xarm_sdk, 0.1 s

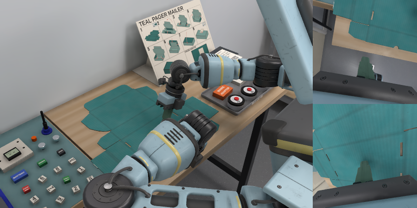R 605 -12 28, 1 33 -94, -3 -94 -33, 0. L 392 155 80, 26 -1 -96, -3 -100 0, 0. Base. Camera 0 658 824, 55 -56 -62, -71 -70 1
right.set_servo_cartesian([604.5, -11.9, 28.0, -160.6, -0.1, -1.6])
right.set_gripper_position(0)
left.set_servo_cartesian([392.2, 155.4, 79.8, -179.9, -15.3, -1.9])
left.set_gripper_position(0)
base.move(0.0, 0.0, 0.0)

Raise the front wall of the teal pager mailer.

right.set_servo_cartesian([604.7, -12.3, 12.3, -160.5, -0.2, -1.7])
left.set_servo_cartesian([392.2, 155.4, 79.9, -179.9, -15.3, -1.9])
left.set_gripper_position(2)
